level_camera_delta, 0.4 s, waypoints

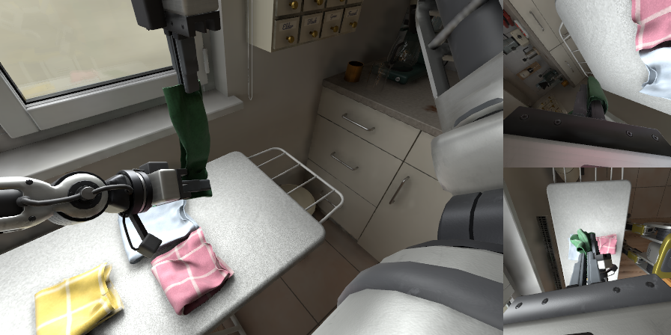R -93 148 344, 0 100 0, 73 0 -68, 4. L -98 347 320, 60 53 60, -77 57 27, 4. Base. Head -37 43. Camera 1354, 0 68 73, 100 0 0

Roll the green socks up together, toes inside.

R495509496500500500497 L500500500464468464496 B500500500
